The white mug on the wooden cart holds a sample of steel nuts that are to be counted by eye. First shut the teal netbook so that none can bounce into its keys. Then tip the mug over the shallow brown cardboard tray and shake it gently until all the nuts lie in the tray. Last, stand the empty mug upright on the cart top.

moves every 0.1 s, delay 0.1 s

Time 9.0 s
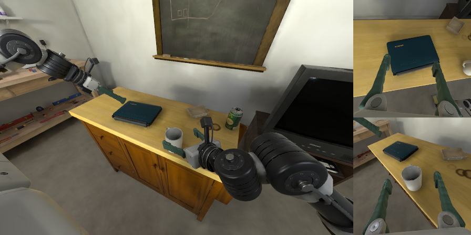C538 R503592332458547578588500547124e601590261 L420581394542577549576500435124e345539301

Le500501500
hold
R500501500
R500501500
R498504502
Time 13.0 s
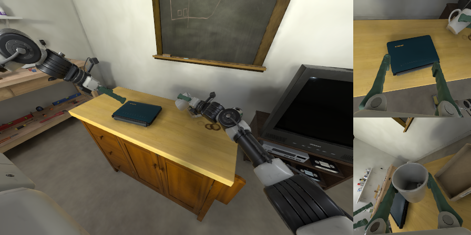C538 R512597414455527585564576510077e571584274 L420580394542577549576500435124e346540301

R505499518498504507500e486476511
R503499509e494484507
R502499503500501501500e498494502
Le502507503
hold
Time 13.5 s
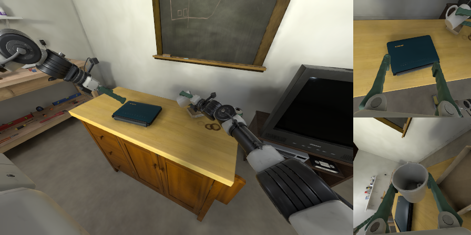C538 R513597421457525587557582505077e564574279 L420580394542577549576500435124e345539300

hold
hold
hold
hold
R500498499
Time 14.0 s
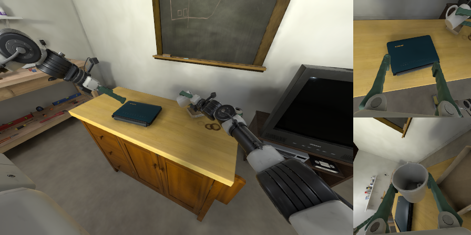C538 R513597421457525587557582505077e564574279 L420580395542576549576500435124e346541301

hold
hold
hold
hold
Re505495502
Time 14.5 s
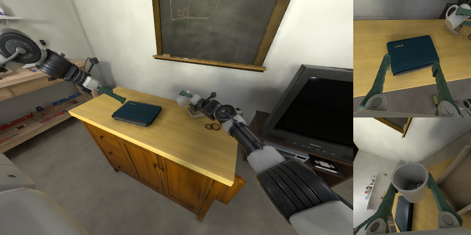C538 R513597421457525587557582505077e564575279 L420580394542576549576500435124e346541301

Re508492502
hold
Re506494502
Re507492503
Re506492502
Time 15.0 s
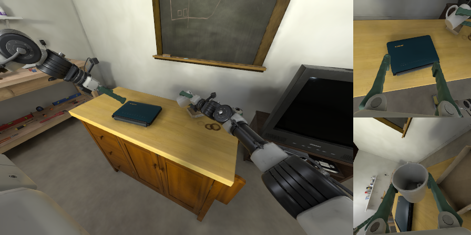C538 R513597421457525587557582505077e567572280 L420580394542576549576500435124e346540301

Re506492503
hold
Re504492502
hold
Re504491502
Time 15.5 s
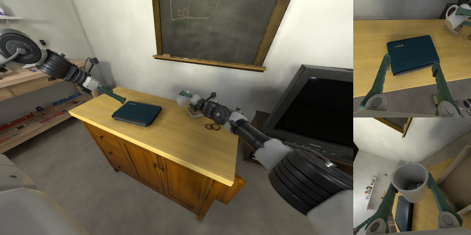C538 R513597421457524587557582505077e570568281 L420580394542576549576500435124e346540301

Re504490503
hold
R501500501499501503500
R501501501498503506500
R502502502498505510500
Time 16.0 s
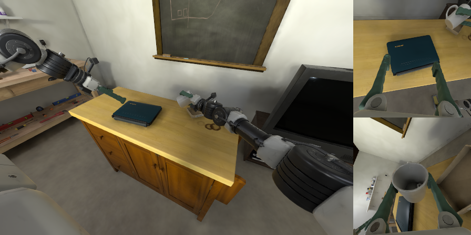C538 R514597421457524587555584503077e570565282 L420580394542576549576500435124e346540301

R503503502497506514500
R504505502496507517500
R503504502496507517500e495509498
R503504502496507517500e495506499
R505502502496508517500
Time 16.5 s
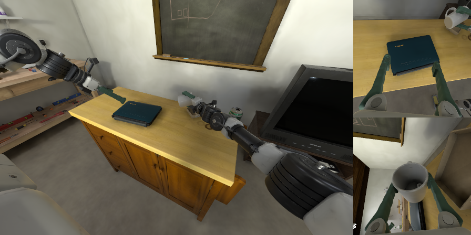C538 R515599422462519591529595492077e568570280 L420580394542576549576500435124e346540301

R506501502496508517500
R506499502496507517500
R506499502496507517500
R506499501496507516500
R506498501496507516500
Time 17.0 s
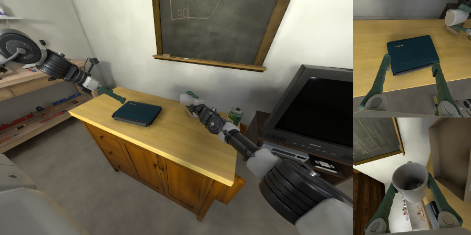C538 R519600424470516594494598482077e566575279 L420580394542576549576500435124e346540301

R506499501497506515500
R505500501497505513500
R505500500497505512500
R504499500497505511500
R504499500498505510500
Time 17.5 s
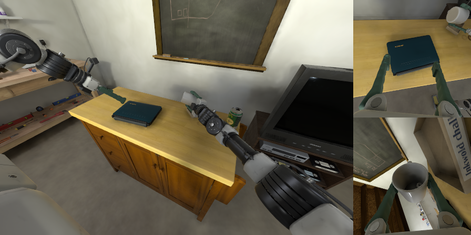C538 R522600424476515596467592477077e564579277 L420580394542576549576500435124e346540301

R503500500499503508500
R502500500499502506500
R498498502498503506500
R497497503498504508500
R503500499498504509500
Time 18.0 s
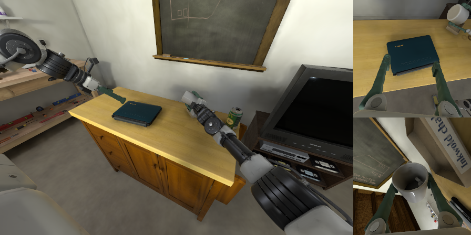C538 R522600425480515597452585477077e562580277 L420580394542576549576500435124e345540301

R509503497498504509500
R505500500498503507500
R497497502499502506500
R500499499499502505500e503498501
R506503497499502504500
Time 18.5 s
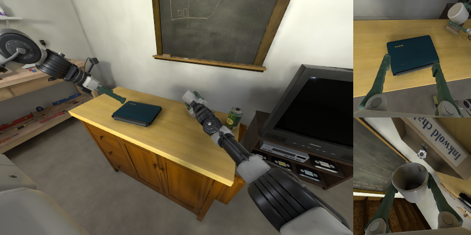C538 R523600425484516597439576477077e560581277 L420580394542576549576500435124e346540301

R504501500499501504500
R498498502499501504500
R499499499
R504503496500501501500
hold
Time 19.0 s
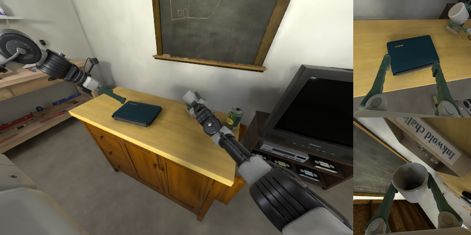C538 R525601425485517597435572477077e561581276 L420581394542576549576500435124e346540301

R502500499
hold
hold
hold
hold
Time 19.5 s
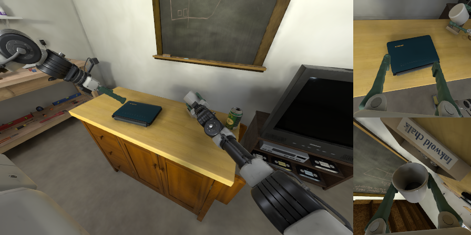C538 R526602424486517597434572478077e562583276 L420581395542576549576500435124e346540301

hold
R500499501
hold
hold
R500499499
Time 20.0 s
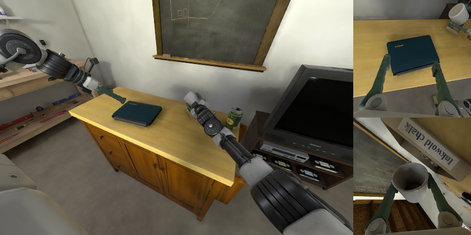C538 R526602424486517597434572478077e562582276 L420580395542576549576500435124e346540301

R499498498501499498500
R498497496501497494500
R498495493502496490500
R497494491504494487500
R495495489504493485500
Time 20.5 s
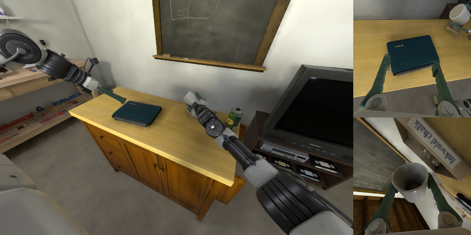C538 R525600422483516597444580477077e566583275 L420580395542576549576500435124e346540301

R494494488504493484500
R494494487505493484500
R494495487505493484500
R494496486504492484500
R493496486504492484500
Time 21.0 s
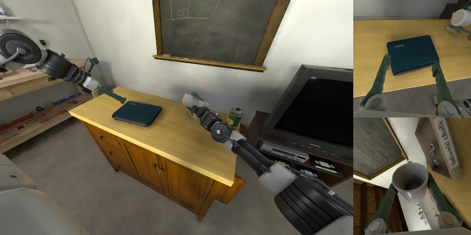C538 R522598415475515596475594479077e577584273 L420580395542576549576500435124e346540301

R493496486504493484500
R493496485504493484500
R493497485504493483500
R492497485504492483500
R492498484504492484500e517487500
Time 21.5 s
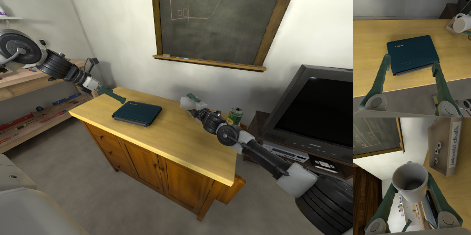C538 R518596407467517593509598485077e588581272 L420580395542576549576500435124e346540301

R493498484505493484500e517486500
R492498484504493484500
R493498485504493484500
R492498484504492484500
R492500484504493484500
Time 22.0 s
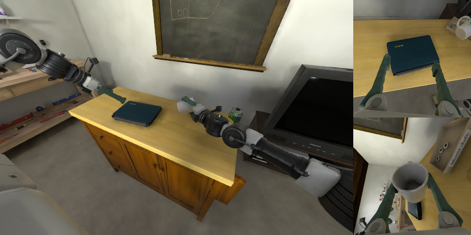C538 R514596398460521589541591497077e596574272 L420580394542576549576500435124e346540301

R492499484504493484500
R492500483504493483500
R492500483504493483500
R491501483504493484500
R491502483504492484500
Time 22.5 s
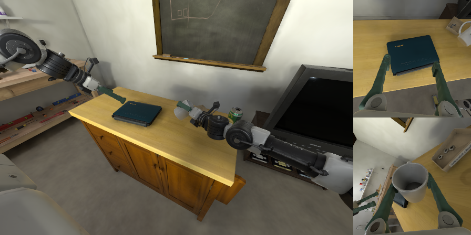C538 R510596389457527586565575509077e602565272 L420580394542576549576500435124e346540301

R492501484504492484500
R493501484504493484500
R492503483504493484500e501479504
R492503483504493484500
R492504483504493483500
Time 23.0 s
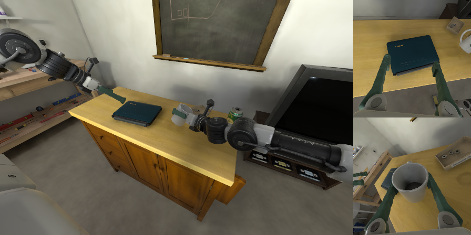C538 R505597379454535582584547527077e604555273 L420580394542576549576500435124e346541301

R492504484504493483500
R492506484504493483500
R492507484504493484500
R493509485503493484500
R494512487503494486500
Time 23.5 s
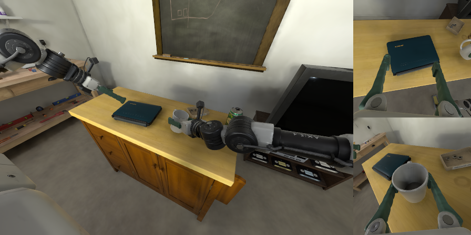C538 R500601370456543579590516541077e602546275 L420580394542576549576500435124e346541301

R495514490503495488500
R497515493502497492500
R498512496500498496500
R499509498500499499500
R500505500
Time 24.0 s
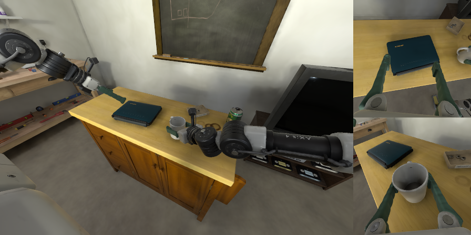C538 R498608366458547578588500548077e599544277 L420580394542576549576500435124e346541301

hold
hold
hold
hold
R500500500500500500540
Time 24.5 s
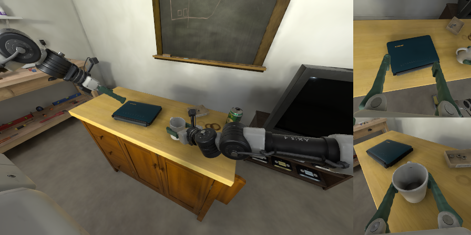C538 R498609366458547578588500548077e599545277 L420580394542576549576500435124e346541301

R500500500500500500540
R500500500500500500540
R500501500500500500538
hold
hold
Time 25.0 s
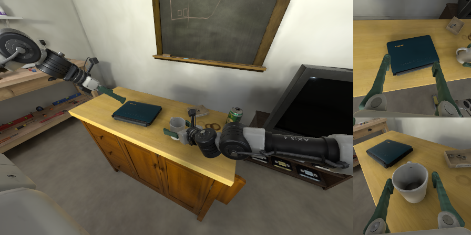C538 R498609366458547578588500548118e599545277 L420580394542576549576500435124e346541301

hold
hold
R501497498
R503491494
R506482489e509483496
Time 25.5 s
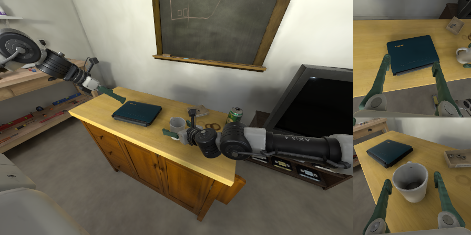C538 R499608365458547578588500548124e599545277 L420580394542576549576500435124e346541301

R509472483
R511464481
R510462482
R508467486
R505476491
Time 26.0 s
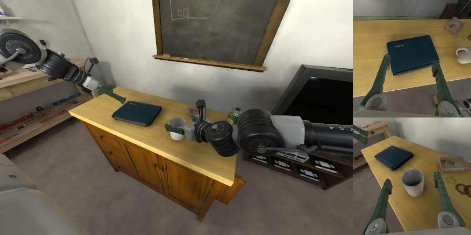C538 R504591356458546578588500548124e607533273 L420580395542576549576500435124e346540301

R502486495
hold
R500499500
hold
hold
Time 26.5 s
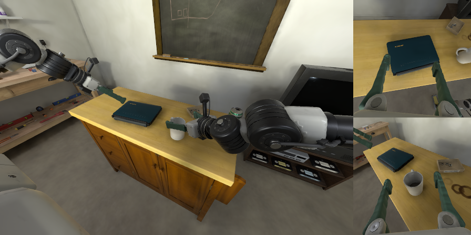C538 R505586354458547578588500548124e609528271 L420580394542576549576500435124e346541301

hold
hold
R499501500
hold
hold
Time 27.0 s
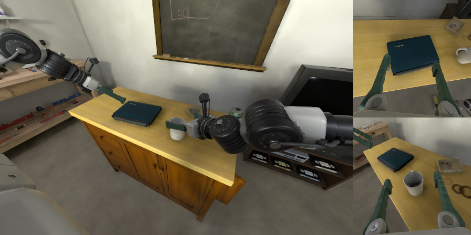C538 R505586354458547578588500548124e609528271 L420580394542576549576500435124e346541301

hold
hold
hold
hold
hold
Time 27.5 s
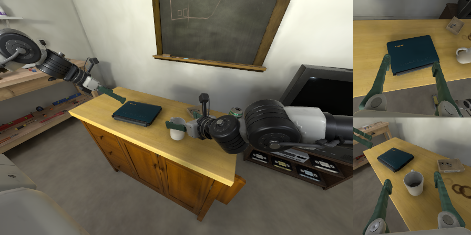C538 R505586354458547578588500548124e609528271 L420580394542576549576500435124e346541301

hold
hold
hold
hold
hold
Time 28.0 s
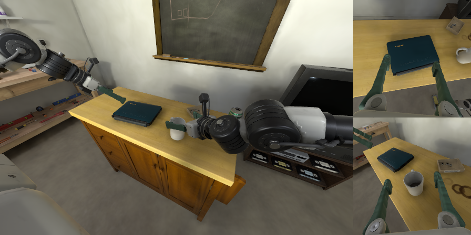C538 R505586354458547578588500548124e609528271 L420580394542576549576500435124e346541301

hold
hold
hold
hold
hold
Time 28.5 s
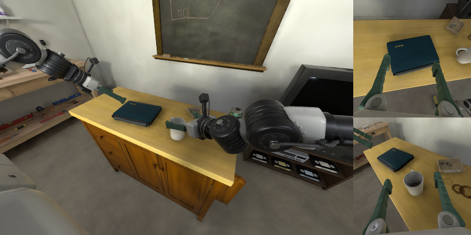C538 R505586354458547578588500548124e609528271 L420580394542576549576500435124e346541301

done
